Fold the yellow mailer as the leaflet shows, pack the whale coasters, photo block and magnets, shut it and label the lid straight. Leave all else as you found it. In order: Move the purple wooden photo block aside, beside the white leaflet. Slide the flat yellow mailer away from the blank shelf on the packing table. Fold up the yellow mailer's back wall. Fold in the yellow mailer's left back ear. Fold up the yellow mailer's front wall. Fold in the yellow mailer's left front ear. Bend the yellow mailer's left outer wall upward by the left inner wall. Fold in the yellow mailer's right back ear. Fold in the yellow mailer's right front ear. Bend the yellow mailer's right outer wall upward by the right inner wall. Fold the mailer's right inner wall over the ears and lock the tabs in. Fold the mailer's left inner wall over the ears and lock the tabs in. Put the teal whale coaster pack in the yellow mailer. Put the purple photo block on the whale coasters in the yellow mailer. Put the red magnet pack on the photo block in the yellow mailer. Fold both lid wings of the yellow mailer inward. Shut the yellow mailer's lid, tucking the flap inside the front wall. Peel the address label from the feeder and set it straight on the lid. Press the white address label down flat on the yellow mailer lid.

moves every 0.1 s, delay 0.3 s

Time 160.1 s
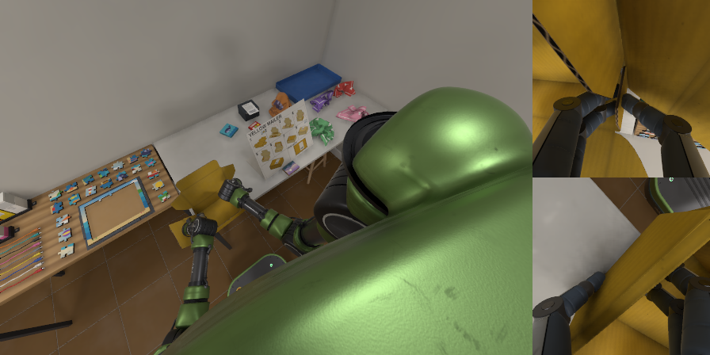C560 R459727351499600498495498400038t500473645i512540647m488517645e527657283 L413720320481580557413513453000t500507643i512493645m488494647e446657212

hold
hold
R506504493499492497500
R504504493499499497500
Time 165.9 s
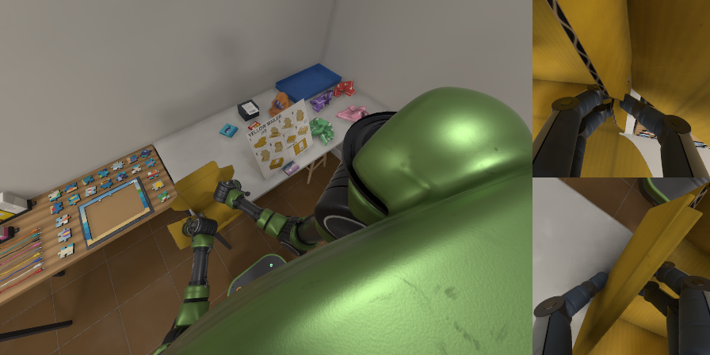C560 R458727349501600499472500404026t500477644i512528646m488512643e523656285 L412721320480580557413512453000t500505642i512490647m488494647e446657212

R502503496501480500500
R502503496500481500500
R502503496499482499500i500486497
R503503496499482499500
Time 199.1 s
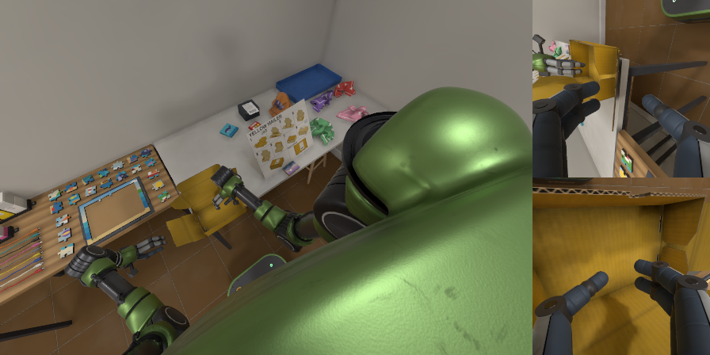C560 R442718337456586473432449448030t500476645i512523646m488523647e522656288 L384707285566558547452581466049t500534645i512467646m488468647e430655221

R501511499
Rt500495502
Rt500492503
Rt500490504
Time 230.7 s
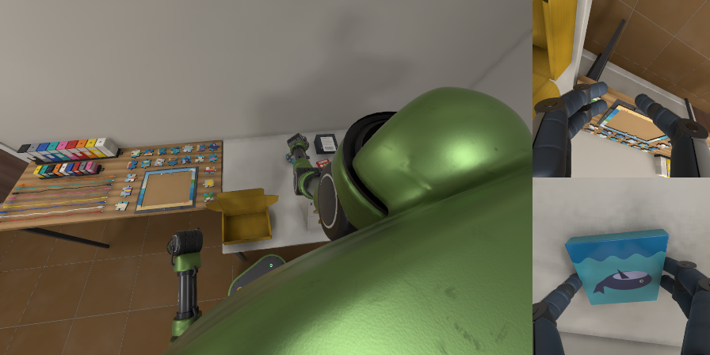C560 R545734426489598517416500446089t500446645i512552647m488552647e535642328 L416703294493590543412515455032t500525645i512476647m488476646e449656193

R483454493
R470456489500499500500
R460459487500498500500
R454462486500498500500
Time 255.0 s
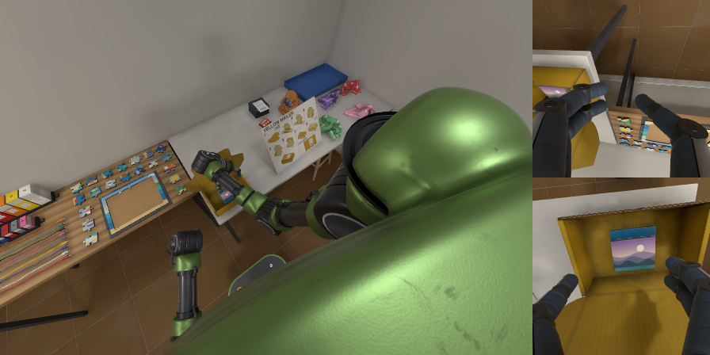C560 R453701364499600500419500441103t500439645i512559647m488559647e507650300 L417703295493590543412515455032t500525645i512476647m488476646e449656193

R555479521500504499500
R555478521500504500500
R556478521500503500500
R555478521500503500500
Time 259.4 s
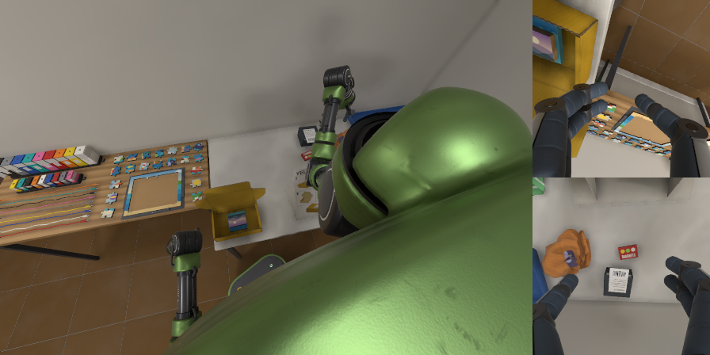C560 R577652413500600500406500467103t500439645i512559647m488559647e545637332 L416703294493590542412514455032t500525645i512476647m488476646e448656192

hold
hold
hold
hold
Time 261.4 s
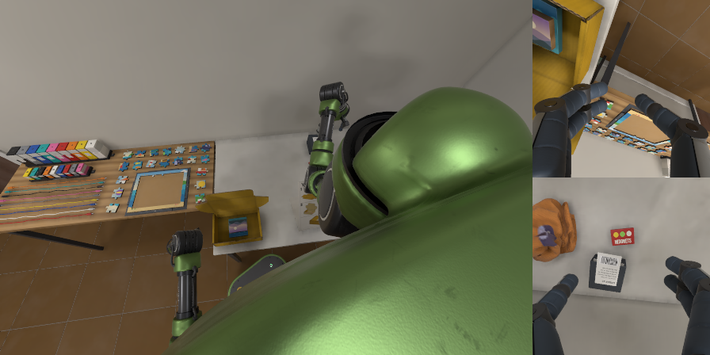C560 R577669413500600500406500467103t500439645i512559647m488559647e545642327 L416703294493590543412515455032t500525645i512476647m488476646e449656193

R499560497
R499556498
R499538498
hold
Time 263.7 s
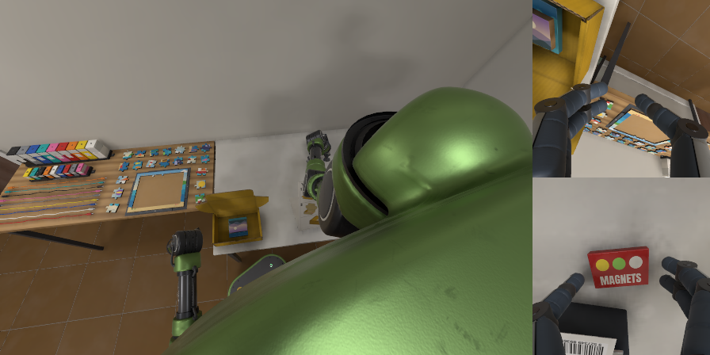C560 R576729412500600500406500467091t500446646i512555647m488554647e544643326 L416703294493590543412515455032t500525645i512476647m488476646e449656193

hold
hold
Rt500503500i500495500m500496500
Rt500504500i500494500m500495500
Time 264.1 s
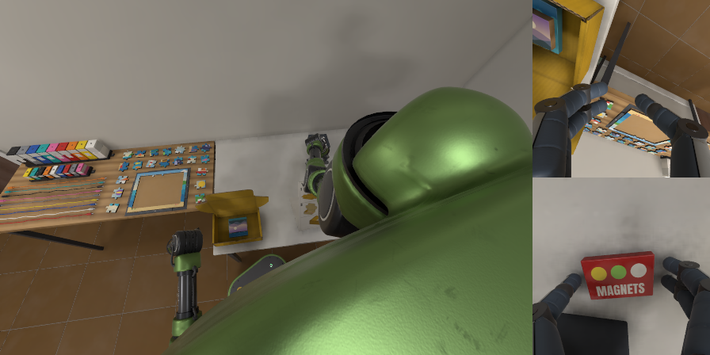C560 R576734412500600500406500467095t500443646i512556646m488555647e545641329 L416703294493590543412515455032t500525645i512476647m488476646e449656193

hold
Rt500504500i500494500m500495500
Rt500504500i500494500m500495500
Rt500504500i500494500m500495500
Rt500504500i500494500m500495500
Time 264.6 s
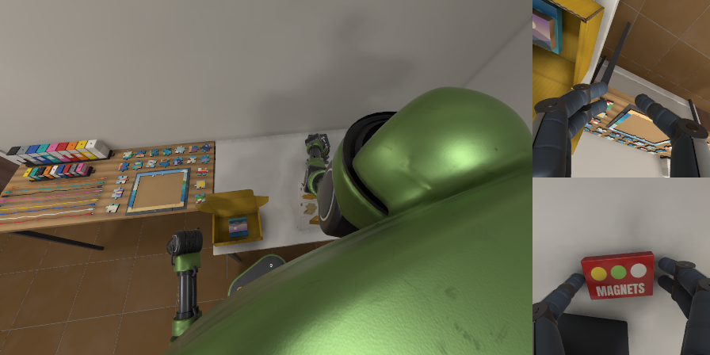C560 R576734412500600500406500467087t500446646i512550646m488551647e545641329 L416703294493590543412515455032t500525645i512476647m488476646e449656193

Rt500504500i500495500m500495500
Rt500499500i500499500m500495500
Rt500500499m500499500
Rt500505500i500496500m500497500
Rt500511500i500492500m500495500
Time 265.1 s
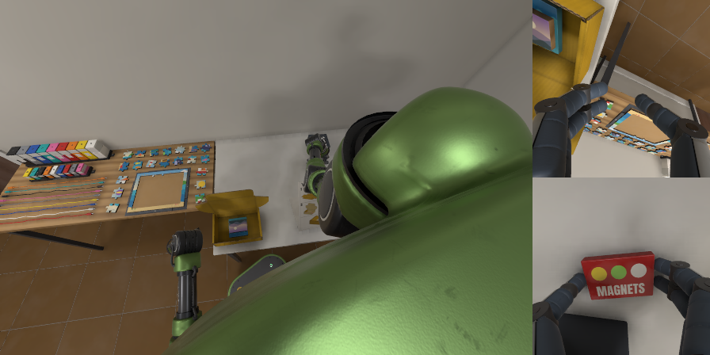C560 R576734412500600500406500467078t500449646i512545646m488544647e545641329 L416703294493590543412515455032t500525645i512476647m488476646e449656193

Rt500513500i500490500m500492500
hold
Rt500512499i500489499m500490499
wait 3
R500484499
R499469498
R496456492500499500500
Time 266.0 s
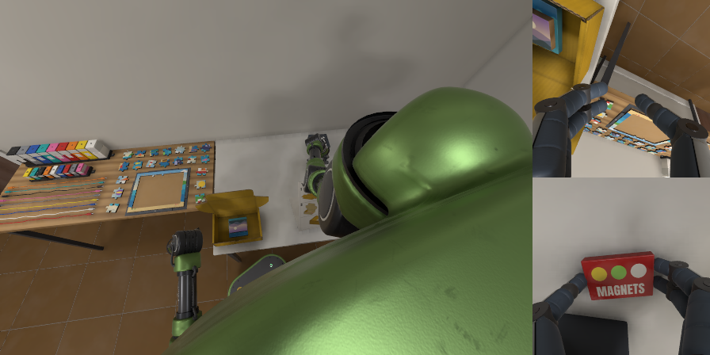C560 R576734412500600500406500467074t500452645i512543646m488543647e545641329 L416703294493590543412515455032t500525645i512476647m488476646e449656193

R491452485500497500500
R484451475500496500500
R479452467500495500500
R477453462500494500500
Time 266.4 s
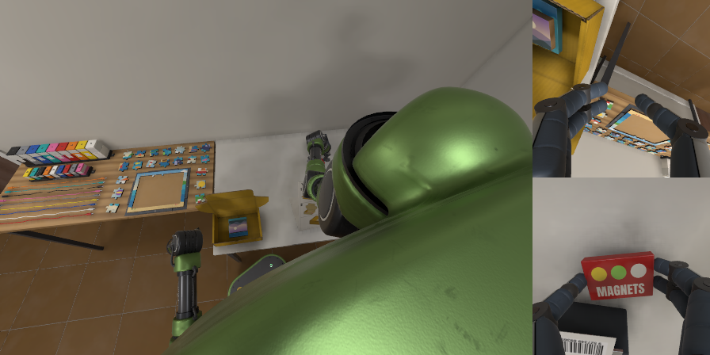C560 R575726411500600500406500466074t500452645i512543646m488543647e543644323 L416703294493590543412515455032t500525645i512476647m488476646e449656193

R476454461500493501500
R476454462499493501500
R476454461499494500500
R476454462499494500500
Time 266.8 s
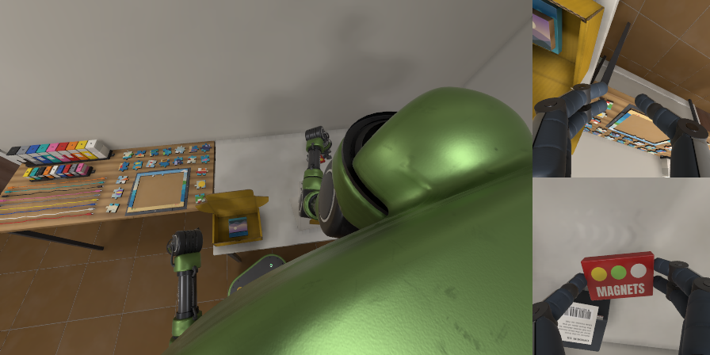C560 R569708401501600501408501461074t500452645i512543646m488543647e540652308 L416703294493590543412515455032t500525645i512476647m488476646e449656193

R476454461499494500500
R476454462499494500500
R476454461499494500500
R476454462500493501500
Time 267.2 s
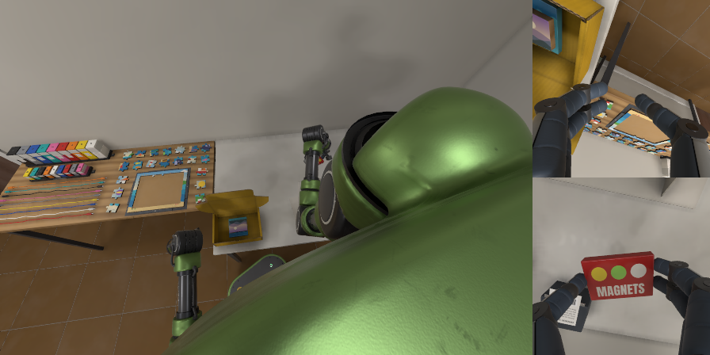C560 R561692388500600501411501453074t500452645i512543646m488543647e537656295 L416703295493590543412515455032t500525645i512476647m488476646e449656193

R476454462500493501500
R476454462499494500500
R478457464499494500500
R485471474
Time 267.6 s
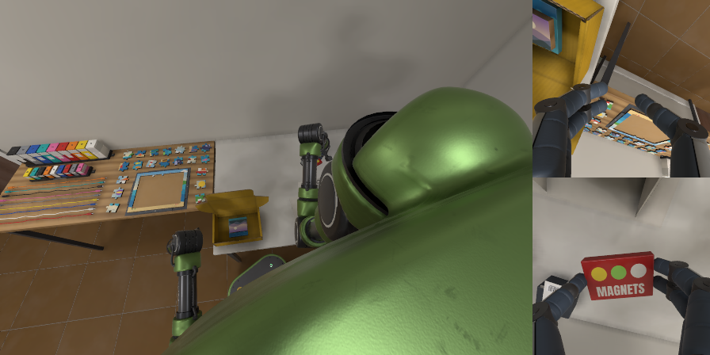C560 R552676374500600501415501447074t500452645i512543646m488543647e535657287 L416703295493590543412515455032t500525645i512476647m488476646e449656194

R492486487
R498496496
hold
hold
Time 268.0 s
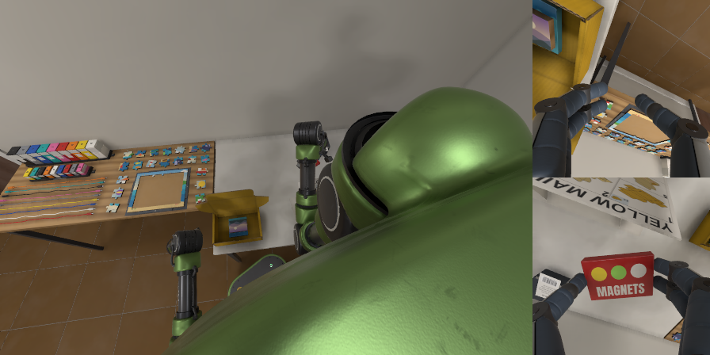C560 R544661362500600501420501440074t500452645i512543646m488543647e535657283 L416703295493590543412515455032t500525645i512476647m488476646e449656194

hold
hold
B498502497
B493508486
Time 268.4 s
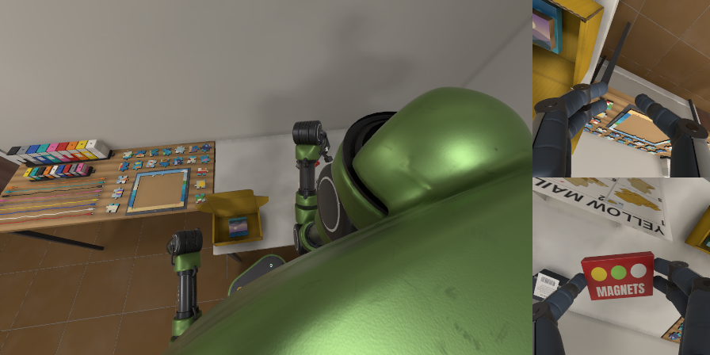C560 R544660361500600500420500440074t500452645i512543646m488543647e534657283 L416703295493590543412515455032t500525645i512476647m488476646e449656194

B485517472
B477526457
B470534446
B466540436
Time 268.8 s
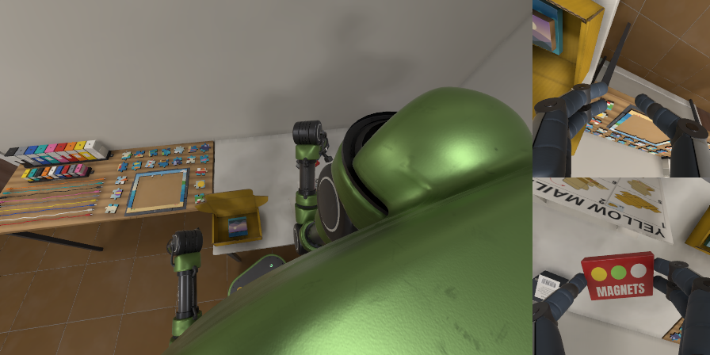C560 R544660361500600500420500440074t500452645i512543646m488543647e534657282 L416703294493590542412514454032t500525645i512476647m488476646e449656192

B463543430
B463545428
B463544429
B466542432
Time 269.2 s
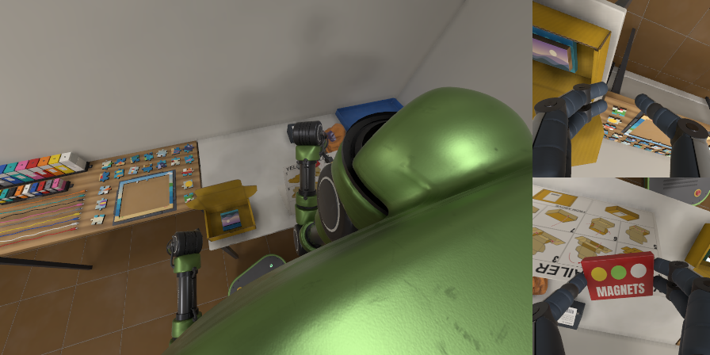C560 R543660360500600500420500440074t500452645i512543646m488543647e534657282 L416703294493590543412515455032t500525645i512476647m488476646e448656192

B469537439
B474531450
B480522462
B487514476
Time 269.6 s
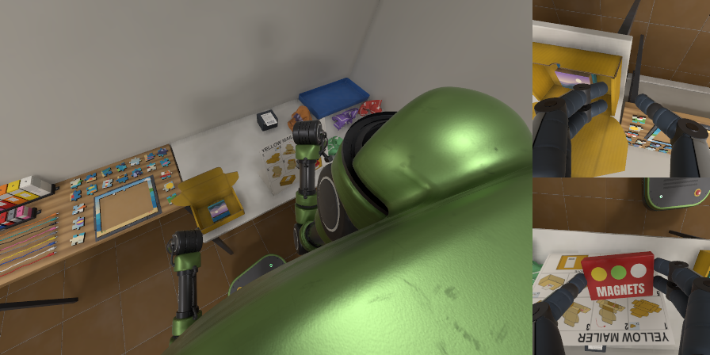C560 R544660362500600500420500440074t500452645i512543646m488543647e534657284 L416703295493590543412515455032t500525645i512476647m488476646e448656194

hold
hold
R497503503 B500500500
R481511500
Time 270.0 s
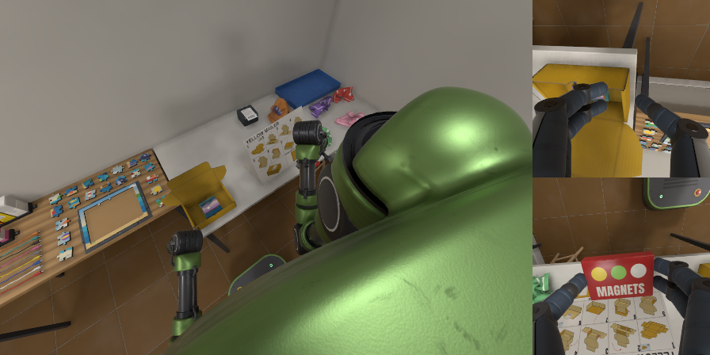C559 R544659362500600501420500440074t500452645i512543646m488543647e535657285 L416703296493590543412515455032t500525645i512476647m488476646e449656196

R462518494
R448524490
R443526492
R443529494
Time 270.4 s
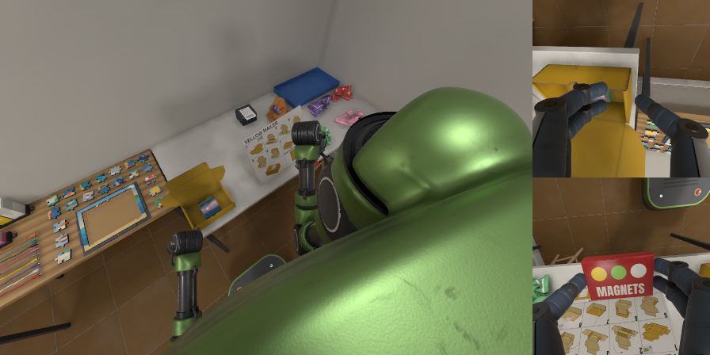C560 R542661361500600500420500440074t500452645i512543646m488543647e534657281 L416703294493590542412514454032t500525645i512476647m488476646e449656192

R443529495
R444529495
R444528494
R444527494
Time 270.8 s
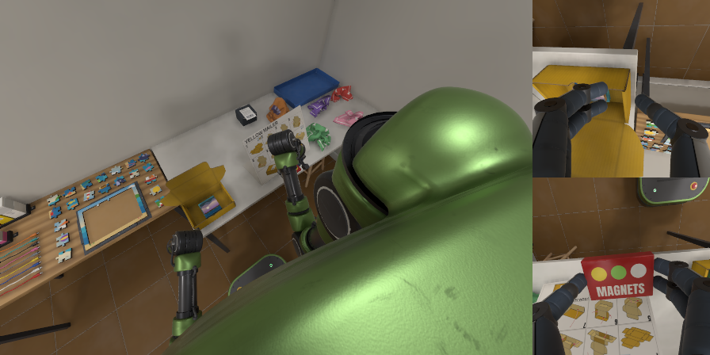C560 R522671360501600500420501440074t500452645i512543646m488543647e534657279 L416703295493590543412515455032t500525645i512476647m488476646e449656194

R444527493
R444527494
R444528494
R444528494
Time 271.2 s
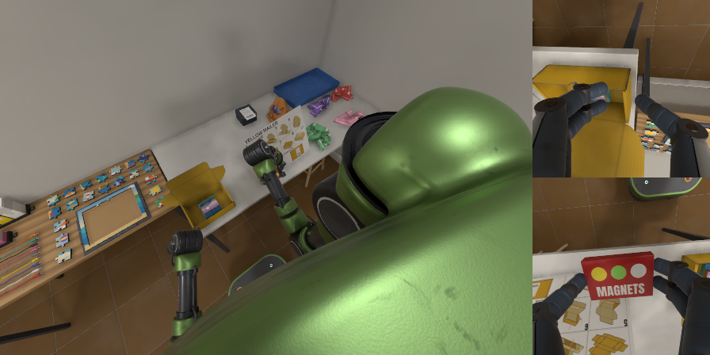C560 R502681357501600500420501440074t500452645i512543646m488543647e532657280 L416703295493590543412515455032t500525645i512476647m488476646e449656194

R444528494
R443526494
R443524493
R442520490
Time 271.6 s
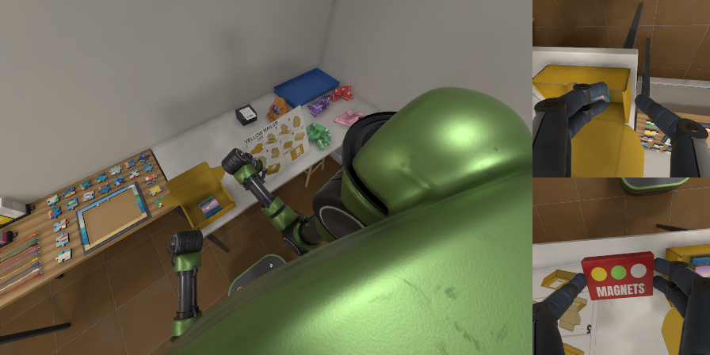C560 R482692356501600500420501440074t500452645i512543646m488543647e526657286 L416703295493590543412515455032t500525645i512476647m488476646e449656194

R441515487
R440508484
R441503482
R442499481
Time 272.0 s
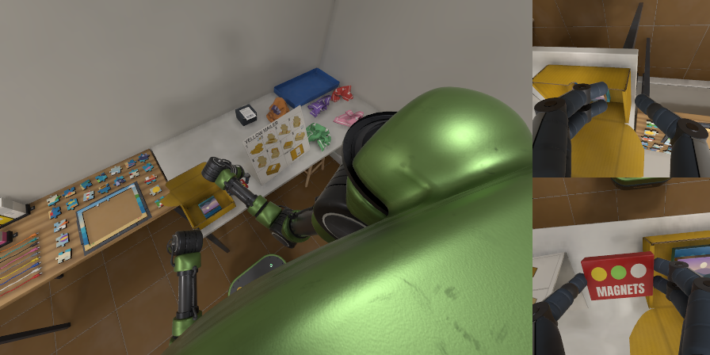C560 R461701353501600500420501440074t500452645i512543646m488543647e515654291 L416703295493590543412515455032t500525645i512476647m488476646e449656194

R444499481499499501500
R447503482
R453509484
R469523488
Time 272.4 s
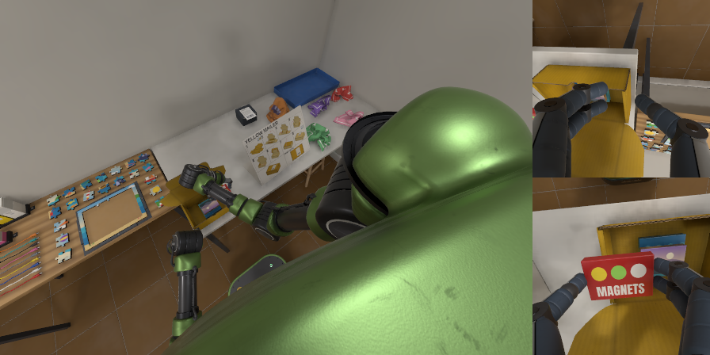C560 R439704347501600500420501440074t500452645i512543646m488543647e501649295 L416703294493590543412515455032t500525645i512476647m488476646e449656193

R486535494
R498542498
R501541500
R502534500
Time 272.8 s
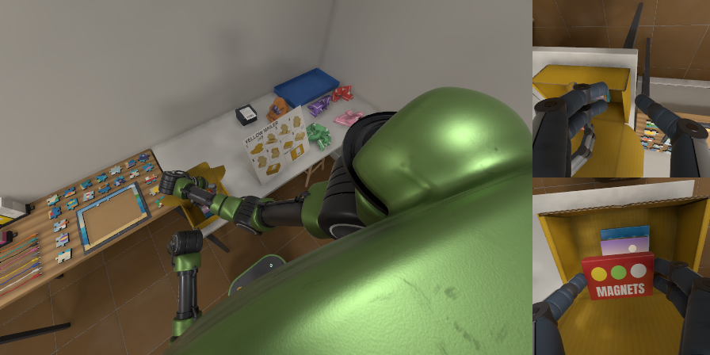C560 R422707342501600500420500440074t500452645i512543646m488543647e487641298 L417703295493590543412515455032t500525645i512476647m488476646e449656194

R502525499
R501513499
hold
hold
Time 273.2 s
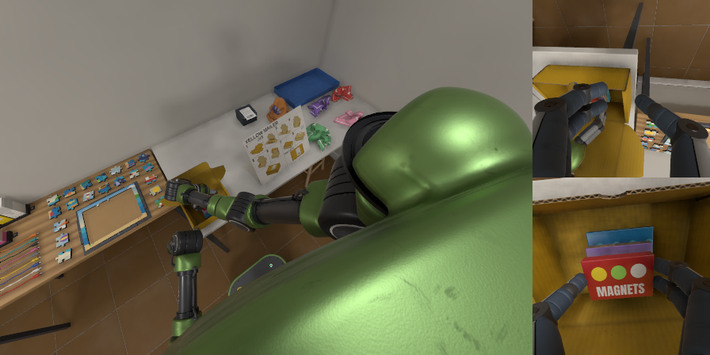C560 R421722341500600499420500440074t500452645i512543646m488543647e482638299 L417703294493590543412515455032t500525645i512476647m488476646e449656193

hold
hold
Rt500510501i500493500m500494500 L487498485501493493500t500504500i500496500m500495500
R501500500t500503500i500498500m500498500 L472497470502487487500t500513500i500487500m500487500
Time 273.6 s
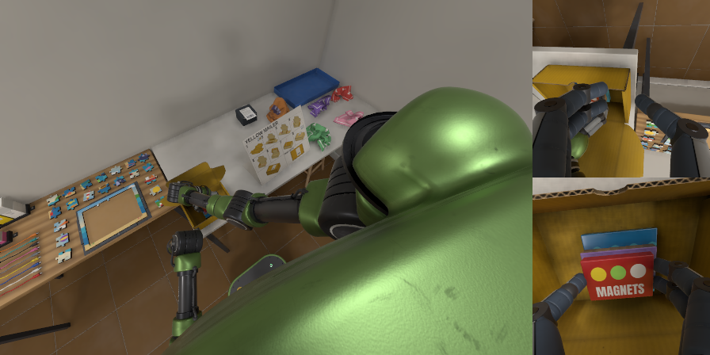C560 R421725341500600499420500440074t500451645i512543646m488543646e481636300 L417703295493590543412515455032t500525645i512476647m488476646e449656194

Rt500499500i500501500m500501500 L462497458503482482500
R501497500t500498500i500502500m500502500 L461497456503482481500m500491500
R501482500t500497500i500503500m500503500 L461496457502481481500
R502464500t500496500i500504500m500504500 L461496457502481481500
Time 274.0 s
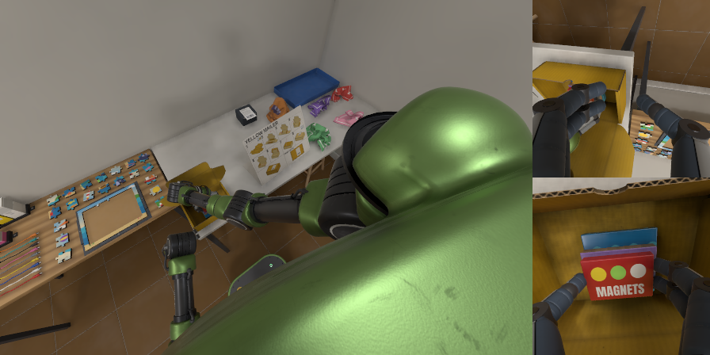C560 R421725341500600499420499440075t500451645i512543646m488543646e481636300 L412703290497590543417521449039t500529646i512472647m488472646e452655192

R505452498500501501500t500496500i500507500m500507500 L461497457502481481500
R511452494500503502500t500499500m500505500 L461497456502481481500
R526469486500508505500t500501500i500504500 L460497456502481482500
R542490479500513508500i500501500 L462497459502482483500
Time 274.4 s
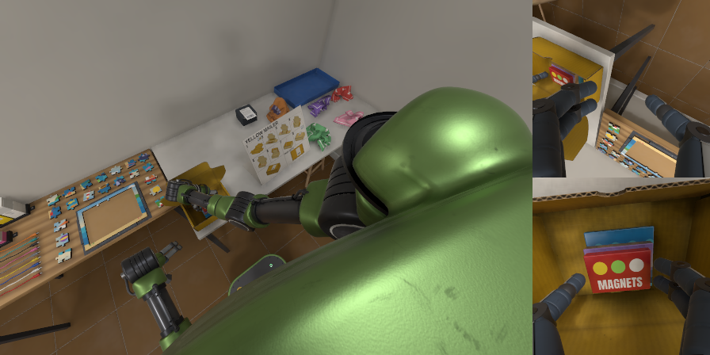C560 R421720341500600499420500440081t500448645i512546646m488546646e483638299 L398702275508588547439542433057t500538645i512464647m488464646e461655195

R554508474499517510500 L475498471501488488500
R558514474499519512500 L489498486500494494500
R560514476499522513500
R561512480499523514500
